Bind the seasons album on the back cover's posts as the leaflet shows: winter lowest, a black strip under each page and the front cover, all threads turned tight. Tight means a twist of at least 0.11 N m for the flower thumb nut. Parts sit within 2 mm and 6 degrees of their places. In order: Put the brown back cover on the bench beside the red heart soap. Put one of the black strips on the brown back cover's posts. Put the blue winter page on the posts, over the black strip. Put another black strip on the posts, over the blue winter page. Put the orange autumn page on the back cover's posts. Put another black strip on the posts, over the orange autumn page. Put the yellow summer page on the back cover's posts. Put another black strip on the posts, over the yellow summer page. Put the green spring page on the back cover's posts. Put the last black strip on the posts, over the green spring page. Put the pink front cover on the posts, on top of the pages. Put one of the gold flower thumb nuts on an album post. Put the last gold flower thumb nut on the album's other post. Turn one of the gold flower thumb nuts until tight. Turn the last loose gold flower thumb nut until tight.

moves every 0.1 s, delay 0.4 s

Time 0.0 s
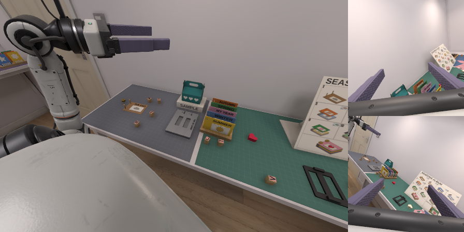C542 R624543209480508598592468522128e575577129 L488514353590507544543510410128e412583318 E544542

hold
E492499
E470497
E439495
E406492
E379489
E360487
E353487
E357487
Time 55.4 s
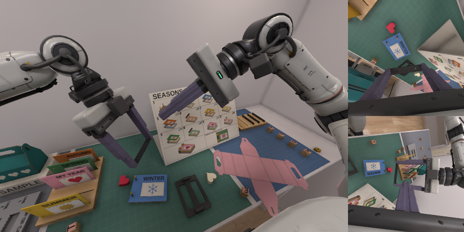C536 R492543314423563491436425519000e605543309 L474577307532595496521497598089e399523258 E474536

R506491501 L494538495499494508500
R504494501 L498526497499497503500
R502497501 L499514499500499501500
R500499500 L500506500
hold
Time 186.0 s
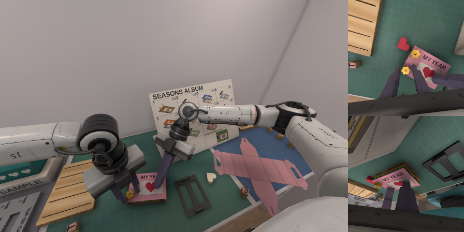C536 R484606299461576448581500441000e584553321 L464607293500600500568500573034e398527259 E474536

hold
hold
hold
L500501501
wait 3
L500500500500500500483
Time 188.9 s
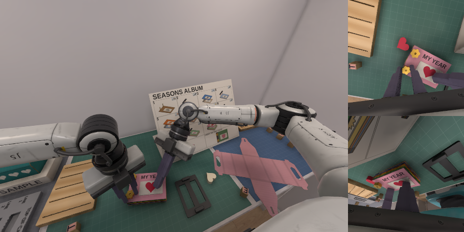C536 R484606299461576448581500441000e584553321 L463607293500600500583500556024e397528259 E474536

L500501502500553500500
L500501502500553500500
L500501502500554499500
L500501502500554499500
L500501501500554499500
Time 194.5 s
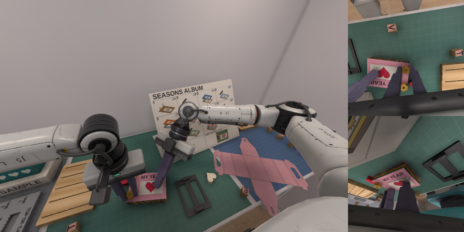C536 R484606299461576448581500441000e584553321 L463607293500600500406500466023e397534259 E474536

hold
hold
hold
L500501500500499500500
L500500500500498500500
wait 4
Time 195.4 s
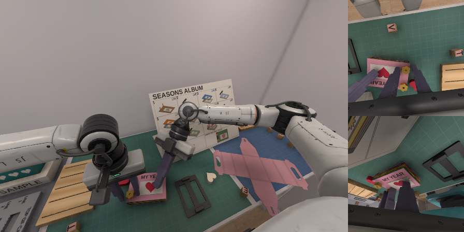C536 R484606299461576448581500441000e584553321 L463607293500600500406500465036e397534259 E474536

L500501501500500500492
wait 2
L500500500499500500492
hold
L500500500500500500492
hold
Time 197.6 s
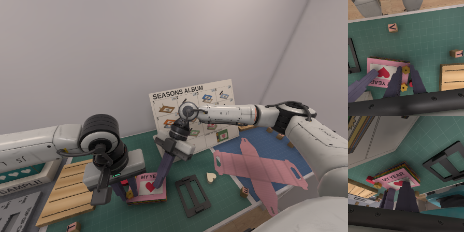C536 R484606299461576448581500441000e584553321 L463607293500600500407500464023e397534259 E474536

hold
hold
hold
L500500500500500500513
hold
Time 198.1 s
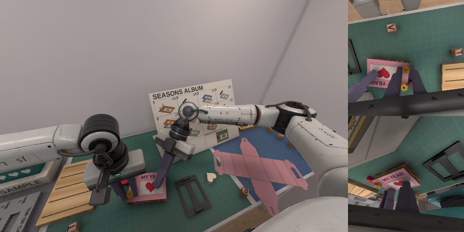C536 R484606299461576448581500441000e584553321 L463607293499600500406499466023e397534259 E474536

hold
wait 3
L499500501500497500500
L499499501500493500500
L500497501500487500497
L500494500500481499500
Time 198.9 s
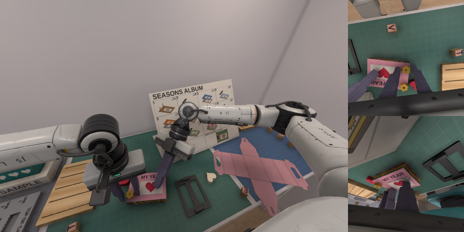C536 R484606299461576448581500441000e584553321 L463607293499600500406500466036e397534259 E474536

L500492500499474499500
L500491501499468500500
L500492502500461500500
L500494504500455500500
L499497506500451500500
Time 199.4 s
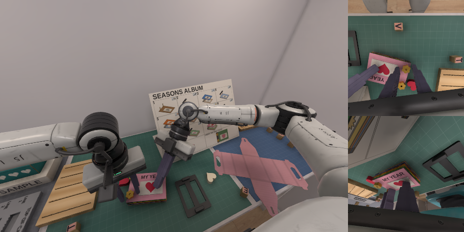C536 R484606299461576448581500441000e584553321 L463606293500600501414500449036e397533259 E474536

L499499507500449500500e503492501
L499500507500449500500
L499501507500449500500
L500500508500449500500
L500500508501448500500
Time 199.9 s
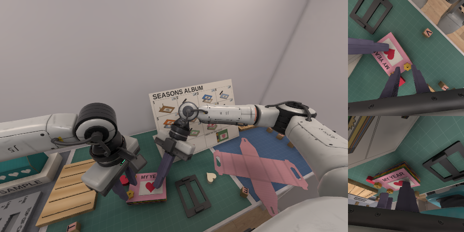C536 R484606299461576448581500441000e584553321 L463602294500600500473500404033e397531259 E474536

L499500507501448500500
L499501507500448500500
L499500508500448500500
L499500508500449500500e504491501
L499500507500449500500e504492501
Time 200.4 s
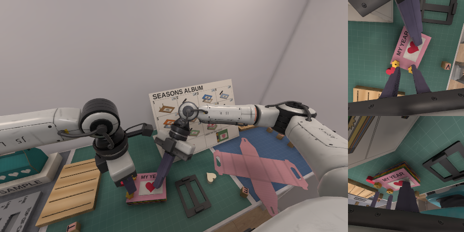C536 R484606299461576448581500441000e584553321 L463601298500600500565500424033e399528260 E474536

L500500507500449500500
L499500508500450500500
L499500508500452500500
L500500506500458500500
L500500505500464500500
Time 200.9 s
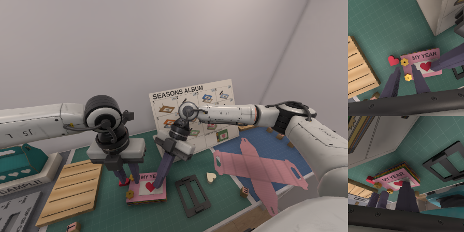C536 R484606299461576448581500441000e584553321 L463601302500600500599500511033e401525260 E474536

L499501504500471500500
L499501503500478500500
L499500503500485500500
L500500502500491500500
L500501501500496500500
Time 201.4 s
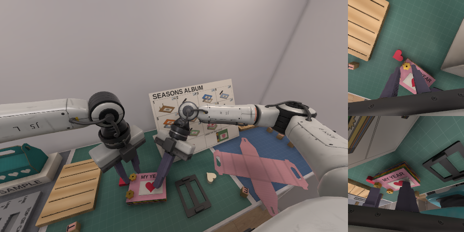C536 R484605299461576448581500441000e584553321 L463601305500600500559500581033e403523261 E474536

hold
hold
L500500501500498500500
L499501501500494500500
L499502500500489500500
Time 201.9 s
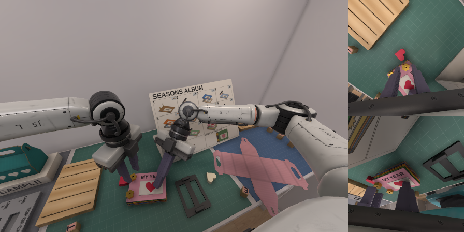C536 R484605299461576448581500441000e584553321 L463601306500600500536500593033e403522261 E474536

L500502500500484500500
L500502501500479500500
L499503501500476500500
L499503500499477500500
L499503500499481500500
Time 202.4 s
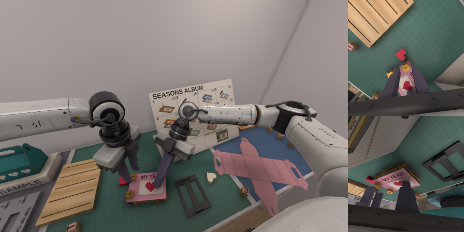C536 R484605299461576448581500441000e584553321 L462601306500600500527500596033e403522261 E474536

L500505501500487500500
L500507501500493500500
L500509500500497500500
L500509500
L500506500
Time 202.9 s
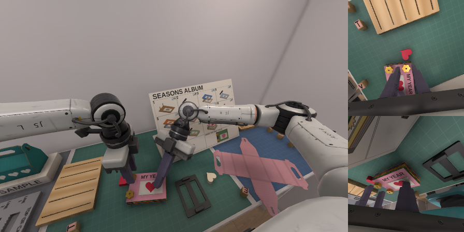C536 R484605299461576448581500441000e584553321 L462602306500600500487500599033e404521261 E474536

hold
hold
L499501501500500500484
L499501501500504500500
L500501501500523500500
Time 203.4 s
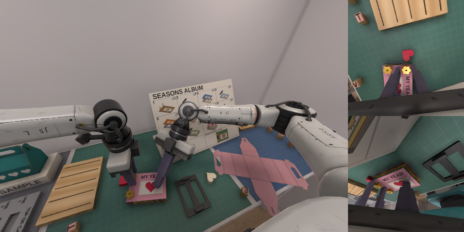C536 R484605299461576448581500441000e584553321 L462606306500600500480500598033e404523262 E474536

L500500501500544500500e500503501
L499500500499554500500
L499500501500556500500
L499500501500556500500
L500500501500557500500
L500500501500557500500
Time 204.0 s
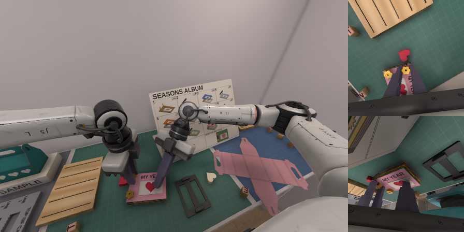C536 R484606299461576448581500441000e584553321 L462607306500600500525500597023e404524262 E474536

L500500501500556500500
L500500501500556500500
L500500501500556500500e501502501
L500500501500556500500
L500500501500557500500
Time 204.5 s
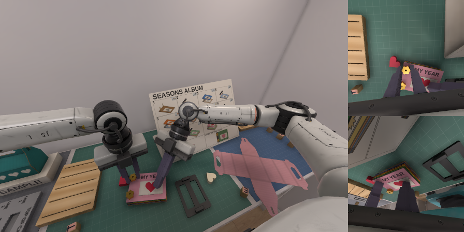C536 R484606299461576448581500441000e584553321 L462607306500600500594500535023e403528262 E474536

L500500501500557500500
L500500501500556500500
L500500501500556500500
L500500501500556500500
L500500501500556500500
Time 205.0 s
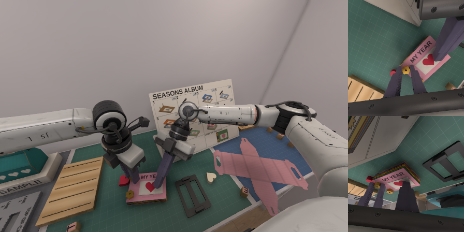C536 R484606299461576448581500441000e584553321 L462606306500600501569500428023e402530262 E474536

L500500500500556500500e500500500
L500500500500557500500
L500500500499557500500
L500500500499556500500
L500500500500556500500
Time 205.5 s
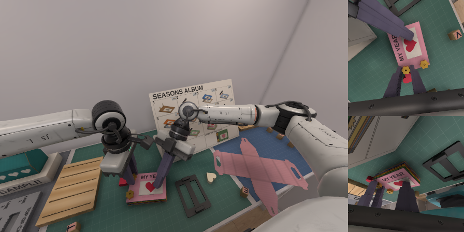C536 R484606299461576448581500441000e584553321 L462607306500600501482501402023e401532262 E474536

L500500500500556500500
L500500500500556500500
L500500500500557500500
L500500500499553500511
L500500500499533500500
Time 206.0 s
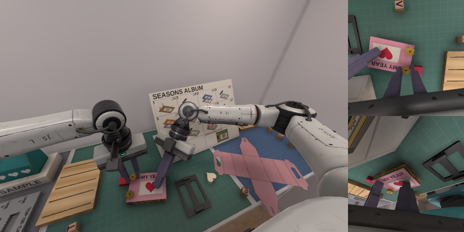C536 R484606299461576448581500441000e584553321 L462607306500600500402500478023e401534262 E474536

L500499500500508500500
L500500500500478500500e499496499
L499501501500455500500
L499502501500445500500
L500501501500444500500
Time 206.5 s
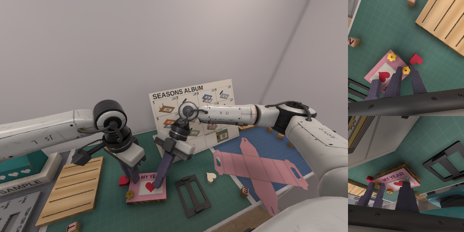C536 R484606299461576448581500441000e584553321 L462607306500600499417500556031e402536263 E474536

L500500501500444500500
L500500501500443500500e501493500
L500501500500443500500
L500501500500444500500
L500500500500444500500
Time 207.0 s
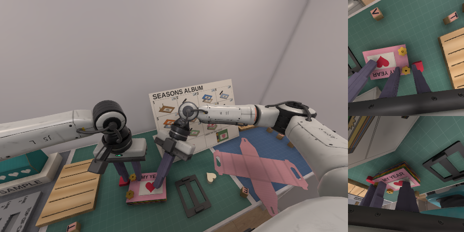C536 R484606299461576448581500441000e584553321 L462607306500600500401500484034e401534262 E474536

L499500501500444500500
L500501501500444500500
L500501501500444500500
L500500501500444500500
L499500501500443500500
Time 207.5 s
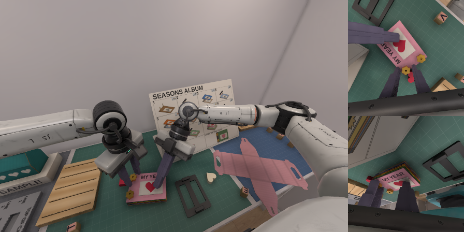C536 R484606299461576448581500441000e584553321 L462607306500600500476500403034e402532262 E474536

L499500501500443500500
L500501500500444500500e500494499
L500501500500444500500
L500500500500444500500
L500500501500444500500
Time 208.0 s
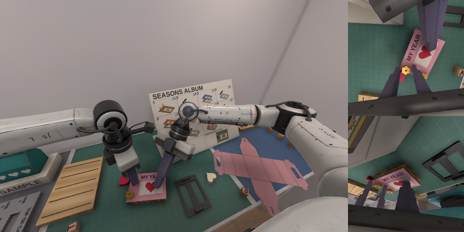C536 R484606299461576448581500441000e584553321 L462607306500600500566500425034e402531262 E474536

L500501501500444500500
L499501501500444501500
L499500500500444501500e503491500
L500500500500444500500
L500500501500444500500
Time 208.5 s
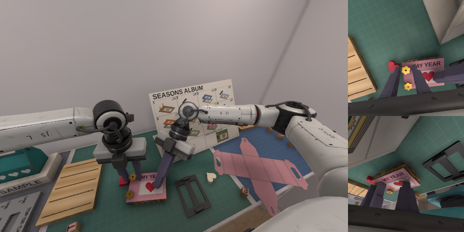C536 R484606299461576448581500441000e584553321 L462606306500600500598500520034e402528262 E474536

L499501501500443500500
L500500501500447500500
L500500500500467500500
hold
hold
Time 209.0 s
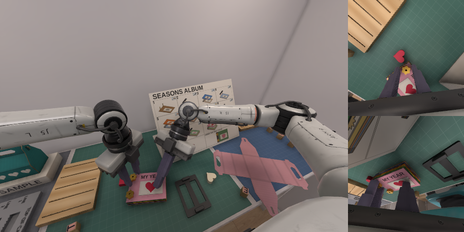C536 R484606299461576448581500441000e584553321 L462606306500600500530500595034e404524262 E474536

hold
L500501501500500500482
L500502501500504500500
L500501500500524500500
L499500500500545500500
L499500501500554500500
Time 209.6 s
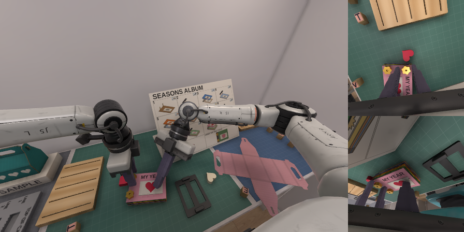C536 R484606299461576448581500441000e584553321 L462606306500600500480500598034e404523262 E474536

L499500501499556500500
L499500501499556500500
L499500501500556500500e499502500
L499500501500556500500
L500500501500556500500
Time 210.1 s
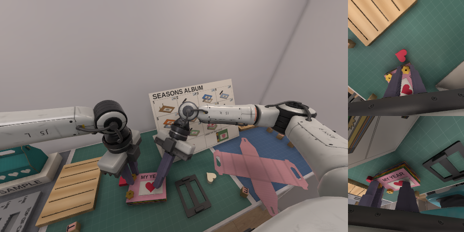C536 R484606299461576448581500441000e584553321 L462606306500600500535500594023e403525262 E474536

L500500502500556500500
L500501502500557500500
L500500502500557499500
L500500501500556499500
L500501501500556500500
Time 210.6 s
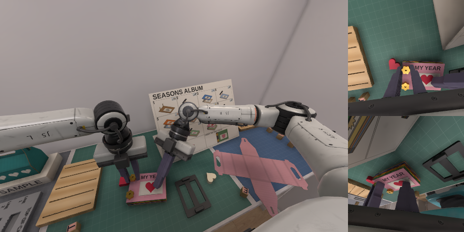C536 R484606299461576448581500441000e584553321 L462607306499600500599501515023e403528262 E474536

L500501501500556500500
L501501501500556499500e500501500
L501501501500557499500
L501501501500557500500
L501501501500556500500
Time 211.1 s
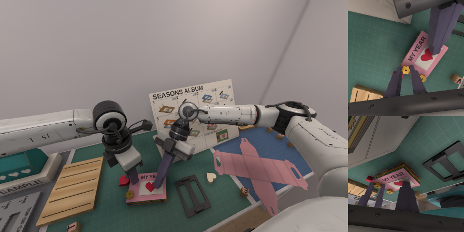C536 R484606299461576448580500441000e584553321 L462607306500600500553500415023e402532262 E474536

L501501501500556500500
L501501500499557499500
L501501500499557500500
L501501500500556500500
L500501500500556500500
